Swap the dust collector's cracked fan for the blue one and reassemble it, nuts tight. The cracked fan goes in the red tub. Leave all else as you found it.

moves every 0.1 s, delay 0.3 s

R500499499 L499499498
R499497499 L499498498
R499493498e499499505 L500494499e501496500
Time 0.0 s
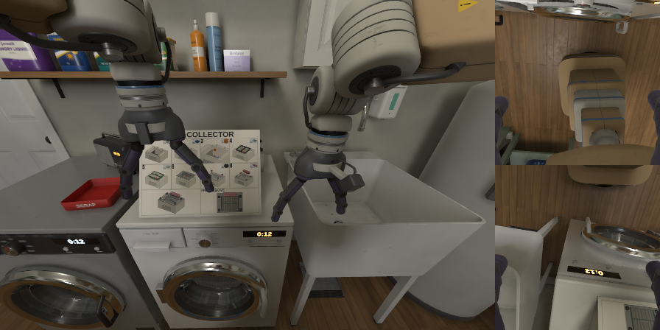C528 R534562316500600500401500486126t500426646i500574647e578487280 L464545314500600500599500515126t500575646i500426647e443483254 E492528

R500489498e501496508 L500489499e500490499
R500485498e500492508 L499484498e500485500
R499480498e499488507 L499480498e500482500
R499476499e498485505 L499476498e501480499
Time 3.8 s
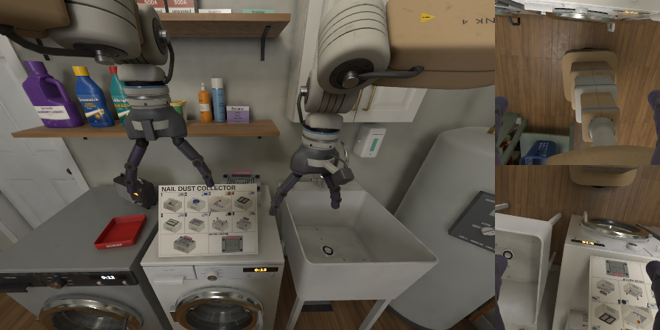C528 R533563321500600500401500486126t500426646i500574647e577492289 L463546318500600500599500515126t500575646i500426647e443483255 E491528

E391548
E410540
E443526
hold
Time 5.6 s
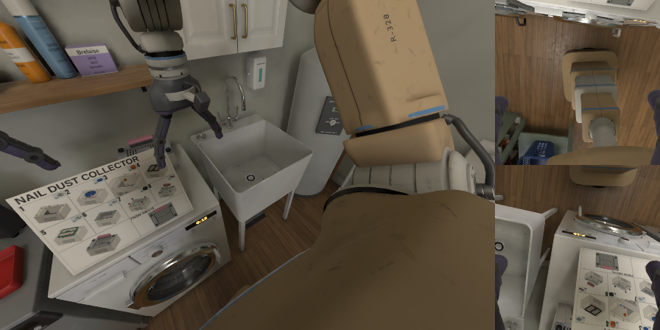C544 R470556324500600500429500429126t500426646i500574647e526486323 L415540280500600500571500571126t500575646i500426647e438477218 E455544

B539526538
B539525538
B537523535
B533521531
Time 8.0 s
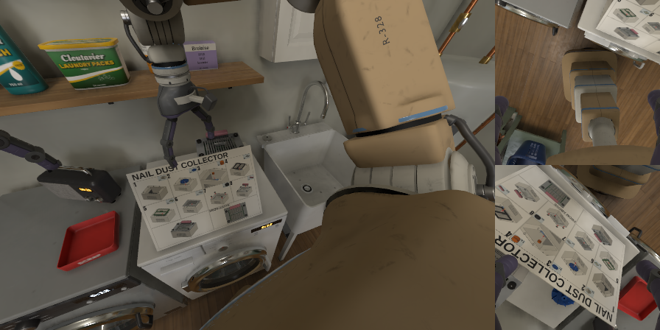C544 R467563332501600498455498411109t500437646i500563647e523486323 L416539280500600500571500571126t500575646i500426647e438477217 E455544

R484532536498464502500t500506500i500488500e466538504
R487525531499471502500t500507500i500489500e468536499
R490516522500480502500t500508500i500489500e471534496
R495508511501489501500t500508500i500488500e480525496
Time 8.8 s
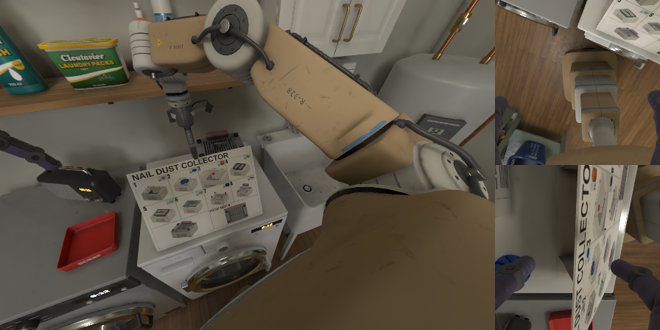C544 R457585357503600493537492407067t500453646i500537647e500510325 L416539280500600500571500571126t500575646i500426647e438476216 E455544

Rt500503500i500493499
Rt500516497i500473492
Rt500504499i500495499
R502498497t500520495i500479493
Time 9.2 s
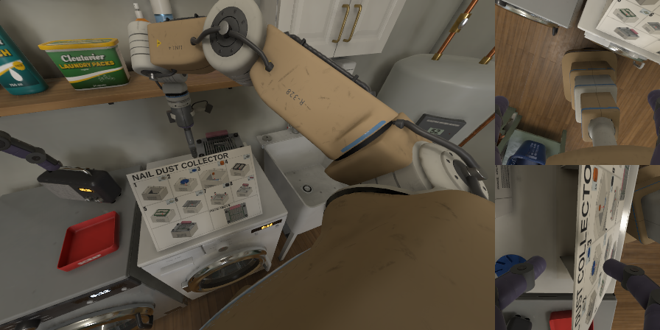C544 R456585358503600494537493407051t500464646i500531647e500510325 L416540280500600500571500571126t500575646i500426647e438476217 E455544

R503498496t500497501i500514503
R503498496
hold
Rt500496501i500508502
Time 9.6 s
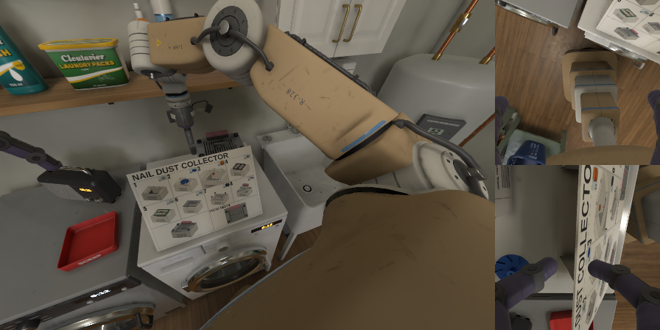C544 R456585357503600494537493407020t500478644i500514643e500510325 L416540280500600500571500571126t500575646i500426647e438477217 E455544

hold
R501501497t500501500i500500501
R498509494500500501500t500511497i500483495
R495517491t500504500i500496500
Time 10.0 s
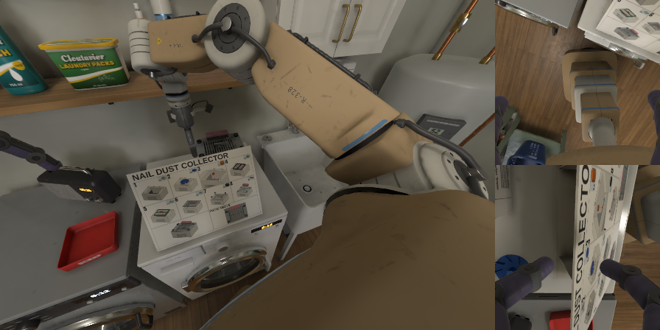C544 R456584357503600494537493407043t500470646i500529646e500510325 L416540280500600500571500571126t500575646i500426647e438476217 E455544

R497519492t500515496i500477492
R500518495t500497502i500505502
R502517497i500506502
R502514497
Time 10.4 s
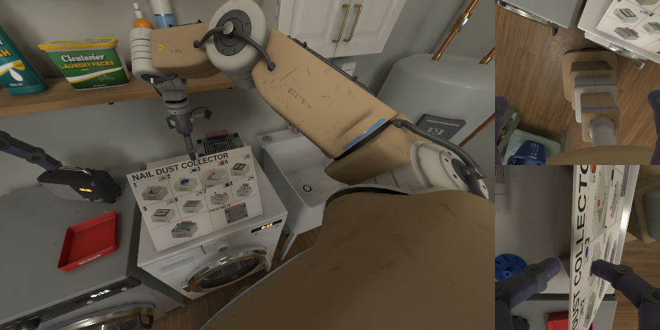C544 R455590355502600494537493407029t500476645i500521645e500512326 L416540280500600500571500571126t500575646i500426647e438477217 E455544

R502507497
hold
hold
hold
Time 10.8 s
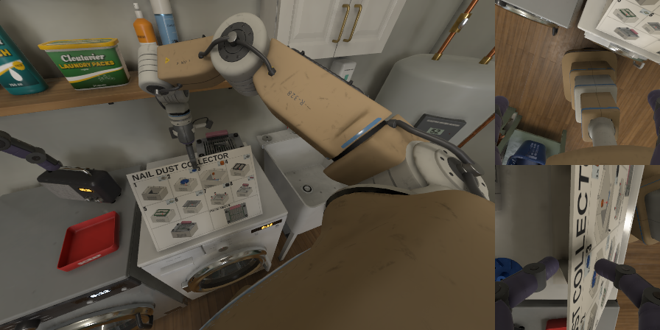C544 R455597354502600493537493407034t500474646i500525647e501515329 L416540280500600500571500571126t500575646i500426647e438476217 E455544

Rt500502500i500498500
Rt500506500i500495500
hold
R501499498t500506500i500495500
Rt500506500i500495500
Rt500506500i500495500
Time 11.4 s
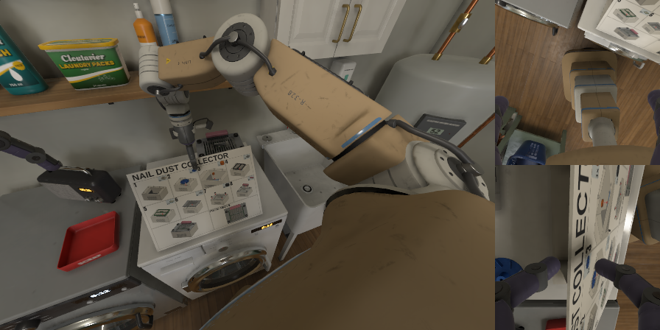C544 R455597355502600494537493407029t500477646i500523647e501515329 L416540280500600500571500571126t500575646i500426647e438476217 E455544

Rt500506500i500495500
Rt500506500i500495500
Rt500506500i500495500
Rt500506500i500495500
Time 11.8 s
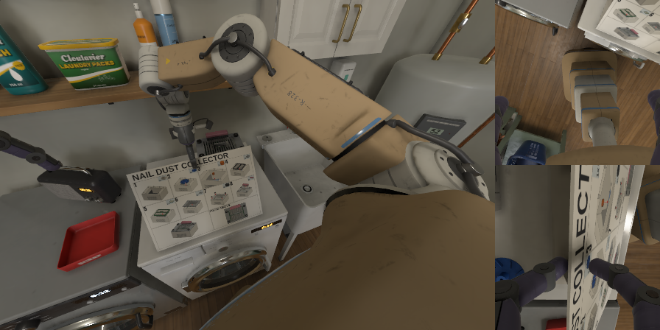C544 R455597355502600494537493407017t500484646i500518647e501516329 L416540280500600500571500571126t500575646i500426647e438476217 E455544

Rt500506500i500494500
Rt500501500i500494500
Ri500494500
Rt500505498i500495498
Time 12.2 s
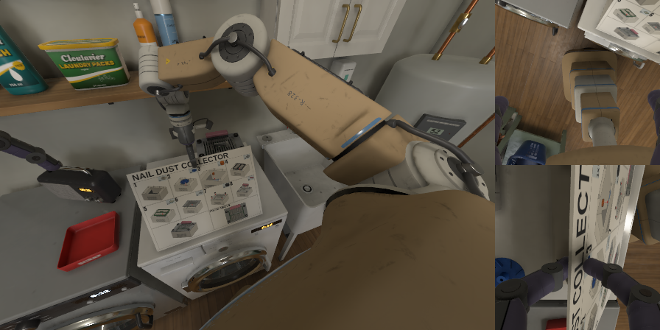C544 R455597355502600494537493407005t500491647i500512647e501516329 L416540280500600500571500571126t500575646i500426647e438476217 E455544

Rt500510496i500491495
Rt500514494i500487493
Rt500512494
Ri500485493
R504496493t500511495
R507491486499500500500
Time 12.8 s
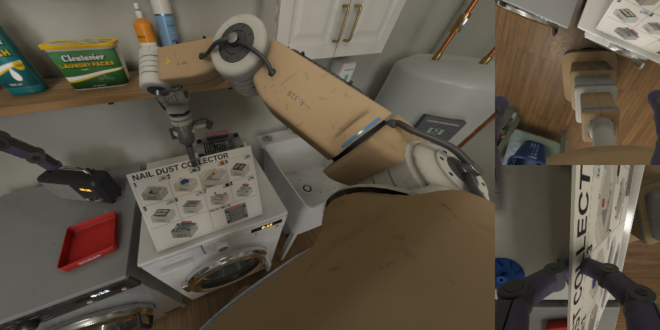C544 R455597355502600493537493407000t500493646i500509647e501516329 L416540280500600500571500571126t500575646i500426647e438476217 E455544

R509488479
R511487475499501499500
R512487472498500499500
R512487471498500499500
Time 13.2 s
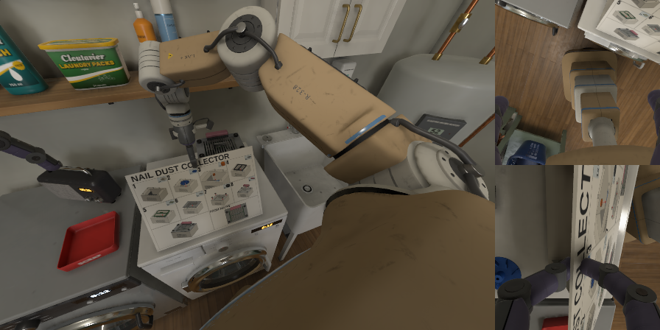C544 R456595351502600493537492407000t500493646i500509646e504514330 L416540280500600500571500571126t500575646i500426647e438476217 E455544

R511489471498500499500e511488500
R511491471498500499500e509489499
R511492473498500499500e508493501
R509494478498500499500e505497502
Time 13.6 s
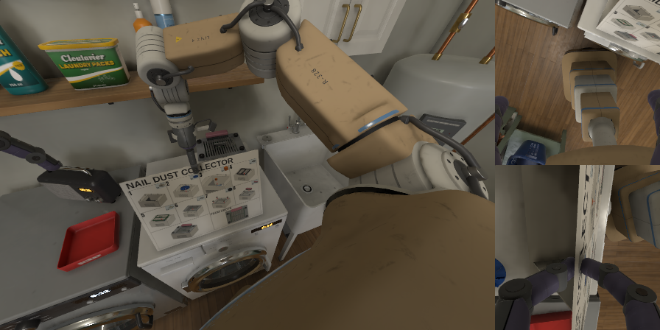C544 R461590340503600491536491407000t500494646i500509647e511508333 L416540280500600500571500571126t500575646i500426647e438476217 E455544

R506496486
R502497493
hold
hold
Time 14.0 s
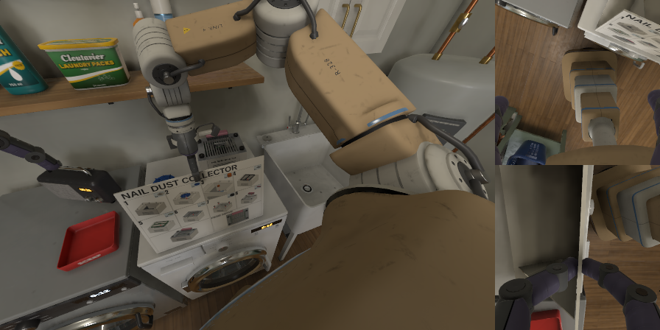C544 R465588330504599489536489408000t500495646i500509647e515504334 L416539280500600500571500571126t500575646i500426647e438477217 E455544

hold
hold
hold
R500498499
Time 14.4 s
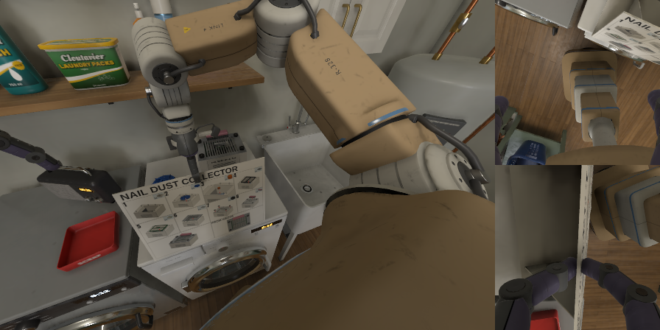C544 R465588330504599489536488408000t500495646i500509647e515504334 L416540280500600500571500571126t500575646i500426647e438477217 E455544

hold
hold
R500496498
R501488498t500515492i500475486
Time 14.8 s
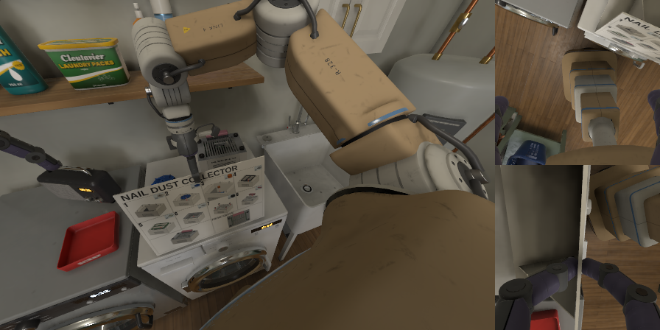C544 R465588330504599489536488408000t500495646i500509647e515504334 L416539280500600500571500571126t500575646i500426647e438477217 E455544

R501480498t500523486i500465476e500487491
R501475498t500524485i500463474e500482487
R500473498e499483486
R500472498i500464475
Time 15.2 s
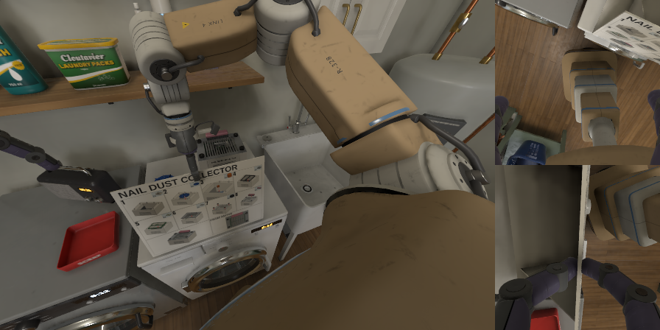C544 R465585330504599489537488408000t500495646i500509647e516503334 L416540280500600500571500571126t500575646i500426647e438476217 E455544

R501474498
R500476498e498487486
R501479499e498487485
R501487499e498492490
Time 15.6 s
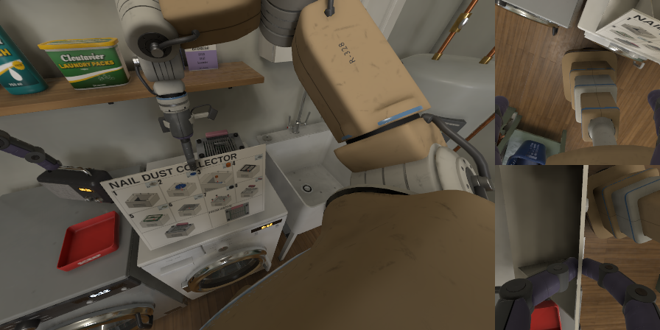C544 R464574330504599489536488408000t500496645i500509646e517496329 L416539280500600500571500571126t500575646i500426647e438477217 E455544

R501494498
hold
hold
hold
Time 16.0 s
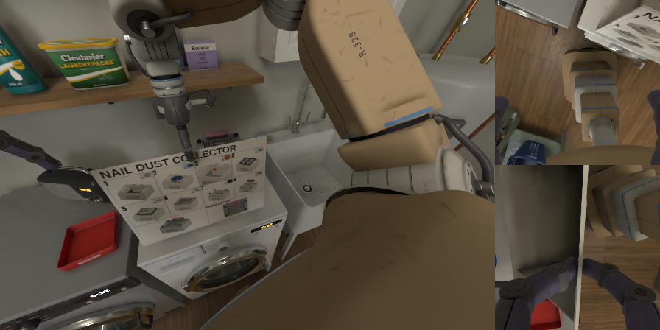C544 R464567330504599489536488408000t500496645i500509646e517491324 L416539280500600500571500571126t500575646i500426647e438477217 E455544

hold
B501501500
B502504500
B504509500
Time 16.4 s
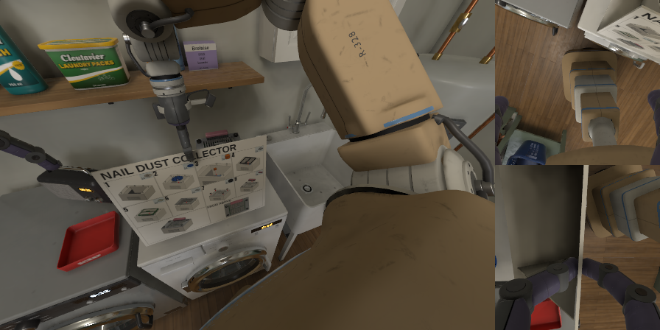C544 R465568330504599489536488408000t500496645i500509646e517491324 L416539280500600500571500571126t500575646i500426647e438477217 E455544

B507514500
B509519500
B512525500
B514529500
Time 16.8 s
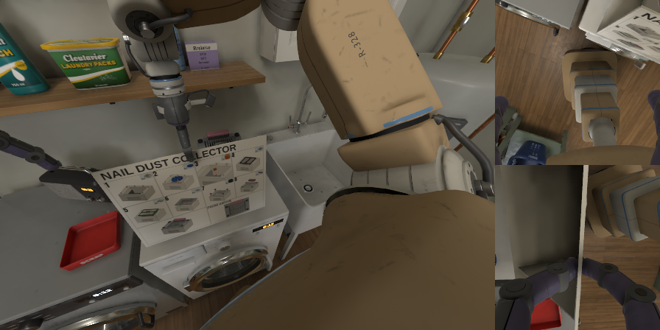C544 R464568330504599488536488408000t500496645i500509646e517491324 L416539280500600500571500571126t500575646i500426647e438477217 E455544

B516533499
B518537499
B520541500
B522546500
